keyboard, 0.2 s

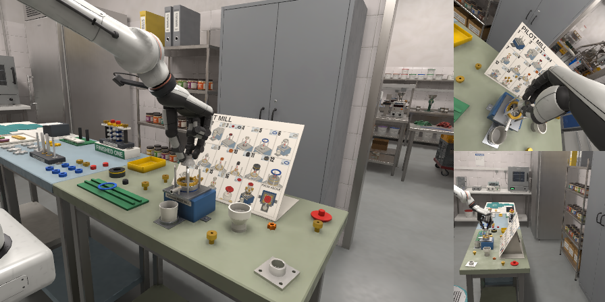R -102 189 702, 9 100 2, 58 -7 81, 15, tips 22 48 177, 34 84 179, 9 86 178, -14 61 80, -31 60 73. Base. Camera 371, 1 25 97, 100 -5 0

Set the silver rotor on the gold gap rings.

> a1 f7 s1 e2 x15
